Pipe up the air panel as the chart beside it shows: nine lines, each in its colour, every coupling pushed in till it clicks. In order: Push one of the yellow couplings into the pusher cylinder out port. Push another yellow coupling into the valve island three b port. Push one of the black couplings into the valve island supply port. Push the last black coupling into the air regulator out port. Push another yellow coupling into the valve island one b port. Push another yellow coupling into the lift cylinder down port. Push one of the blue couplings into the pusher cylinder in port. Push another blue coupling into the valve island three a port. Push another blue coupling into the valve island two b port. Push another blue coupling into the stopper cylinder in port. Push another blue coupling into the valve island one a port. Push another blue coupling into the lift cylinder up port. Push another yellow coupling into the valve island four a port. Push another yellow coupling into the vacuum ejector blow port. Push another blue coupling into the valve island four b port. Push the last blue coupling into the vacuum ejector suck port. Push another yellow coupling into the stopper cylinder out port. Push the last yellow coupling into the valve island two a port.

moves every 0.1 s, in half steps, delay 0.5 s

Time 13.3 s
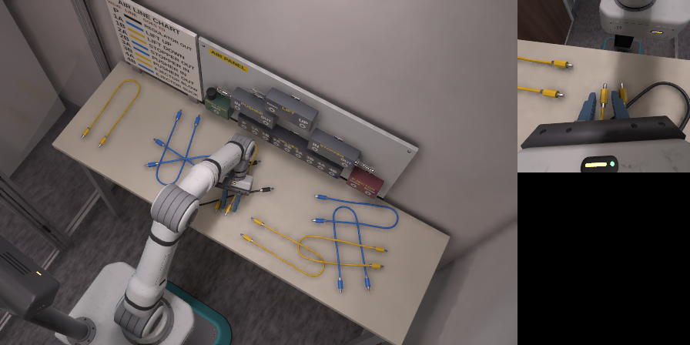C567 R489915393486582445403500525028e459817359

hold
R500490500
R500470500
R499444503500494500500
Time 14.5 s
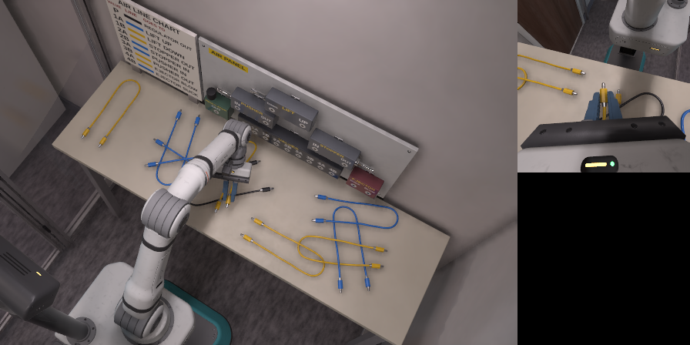C567 R490894395494581441401500510013e454813354

R501378526491436494500
R500378524493436493500
R502378523493438493500
R503380525493438493500
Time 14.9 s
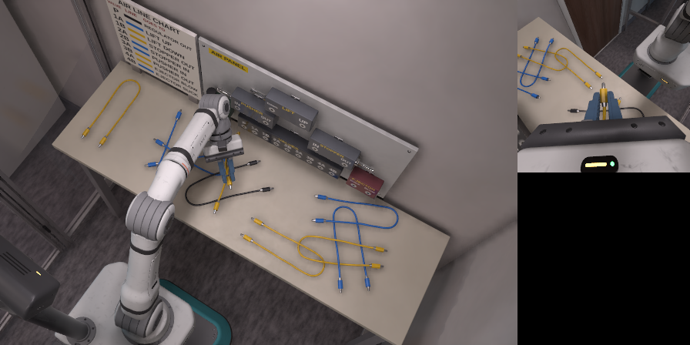C567 R490868400522576439406500466013e446809351

R503380525494438492500
R503378525496438491500
R502378523498438490500
R503380525498438490500
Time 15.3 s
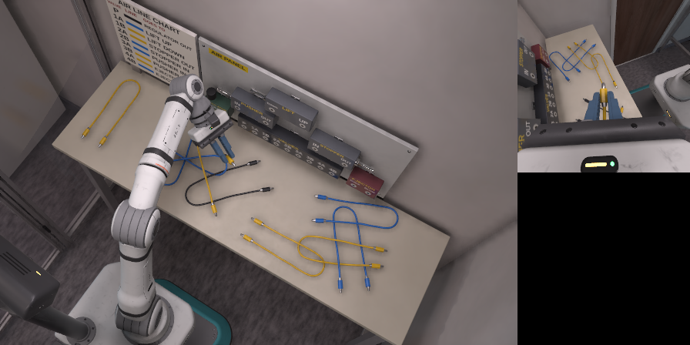C567 R490841405551572452431500427013e439805345

R503380525499438488500
R503380525500438490500
R503380525503438491500
R509386523503438491500
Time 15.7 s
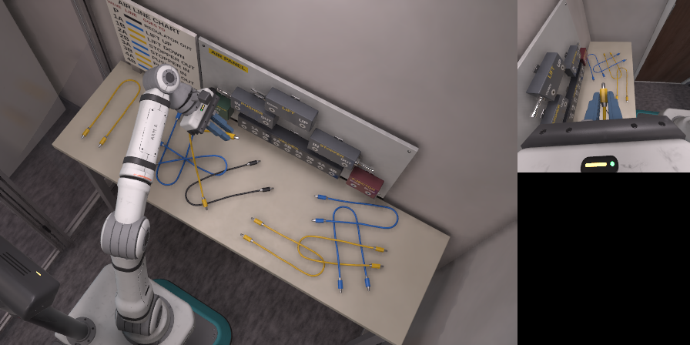C567 R491814410571567478471500404013e434802337

R522396521504438492500
R549424517503440493500
R584466512504444495500
R607506504503452498500
